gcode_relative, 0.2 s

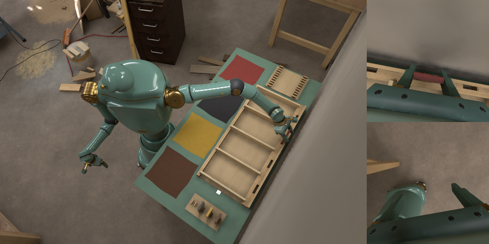R 342 -329 722, 0 0 -100, 0 -100 0, 110. L 108 891 930, 30 54 -78, 88 -48 1, 55. Base. Camera 793 481 2396, -44 -14 -89, -12 99 -9

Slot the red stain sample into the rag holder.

T2 G91 G1 X-0.1 Y0.9 Z-1.0 A0.0 B0.0 C0.0 S45.2
